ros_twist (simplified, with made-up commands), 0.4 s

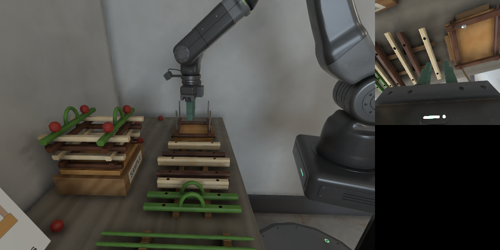R 548 -37 142, 0 0 -100, 8 -100 0, 27. Base. Camera 331 597 397, 31 -86 -40, -94 -34 -1

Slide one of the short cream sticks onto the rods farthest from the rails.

twist: {linear: {x: -0.040, y: 0.047, z: -0.114}, angular: {x: 0.00, y: 0.01, z: 0.46}}
gripper: {position: 0.027}
cmd_vel: {linear: {x: 0.000, y: 0.000}, angular: {z: 0.000}}
